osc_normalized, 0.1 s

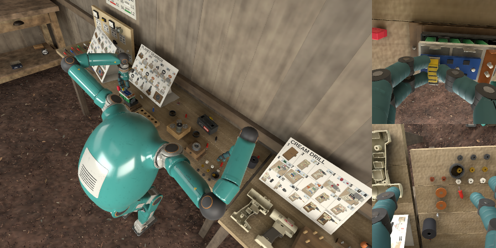R 262 -467 229, 0 0 -100, 0 100 0, 101, tips 0 -54 153, 12 74 147, -12 55 152. L 317 458 105, -3 6 -100, -2 -100 -6, 6, tips 0 11 144, 12 -13 146, -12 -12 146. Base. Camera -350 -600 1075, 56 40 -73, 68 -73 11

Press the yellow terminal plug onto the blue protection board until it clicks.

[0.018, 0.001, -0.009, 0.000, 0.000, -0.007, -0.48, 0.000, 0.000, 0.000, 0.000, 0.000, 0.000, 0.000, -0.010, 0.002, 0.000, 0.000, 0.000, 0.000, 0.000, 0.000, 1.00, 0.000, 0.031, 0.017, 0.000, -0.023, 0.011, 0.000, -0.022, 0.011, 0.000, 0.000, 0.000]
